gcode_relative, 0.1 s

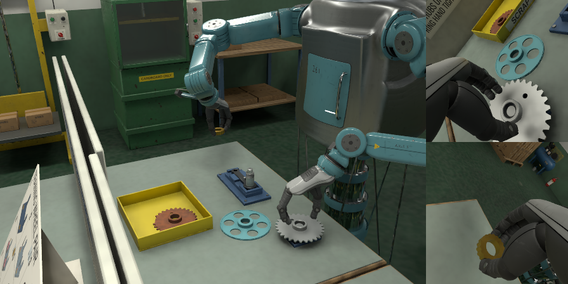R 393 -209 129, -1 0 -100, -88 -48 1, 35, tips 14 22 124, 21 73 125, 4 71 124. L 374 254 60, 0 0 -100, -97 25 0, 52, tips 15 -13 125, 21 -80 126, 4 -80 125. Base. Camera 880 951 624, -34 -85 -39, -92 39 -3

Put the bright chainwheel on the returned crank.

T1 G91 G1 X0.0 Y0.0 Z0.0 A0.0 B0.0 C0.0 S20.0
T2 G91 G1 X0.2 Y0.0 Z-6.6 A0.0 B0.0 C0.0 S51.4
T2 M100 (thumb) 0.4 -2.6 0.0
T2 M100 (index) 0.0 1.6 0.0
T2 M100 (middle) 0.0 1.9 0.0
